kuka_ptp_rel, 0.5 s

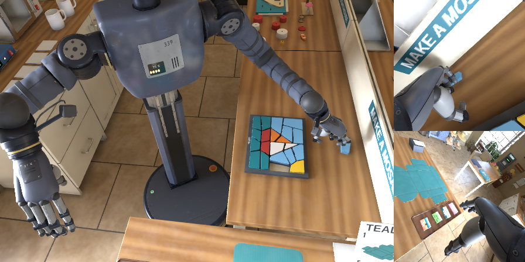R joints 59 68 -27 120 -109 97 -142, 481 -336 406, 0 0 -100, 100 0 0, 96, tips 15 -12 123, 21 106 124, 4 106 125, -13 107 122, -28 104 102. L joints -15 35 12 109 7 -80 58, 390 494 35, -5 -2 -100, -56 -83 5, 31, tips 16 -15 108, 16 -79 108, 6 -43 74, -9 -41 64, -21 -39 58. Torso joints 835. Base. Camera 882 -132 978, -62 17 -76, 36 93 -9

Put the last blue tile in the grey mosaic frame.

R: PTP_REL {A1 -0.16, A2 0.10, A3 0.03, A4 0.10, A5 -0.01, A6 -0.14, A7 0.04}
L: PTP_REL {A1 -1.29, A2 5.01, A3 3.78, A4 -11.10, A5 7.61, A6 16.42, A7 -8.28}
L: GRIP(30.9)
L: SET_ring({ring_x 0.0, ring_y 0.0, ring_z 1.9})
